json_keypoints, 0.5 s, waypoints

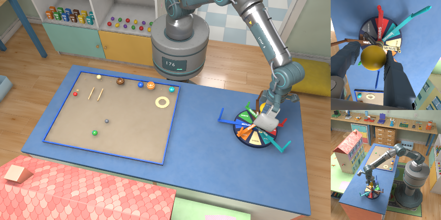R 538 458 157, 0 1 -100, 98 -18 0, 62. Base. Camera 1154 190 1009, -54 -14 -83, -22 97 -1
{"arm": {"points": [538.4, 456.9, 277.2, 497.7, 465.3, 157.4, 578.3, 450.3, 157.0]}, "base": [0.0, 0.0, 0.000]}

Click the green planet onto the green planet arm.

{"arm": {"points": [540.3, 456.7, 280.5, 499.6, 465.1, 160.7, 580.2, 450.2, 160.3]}}
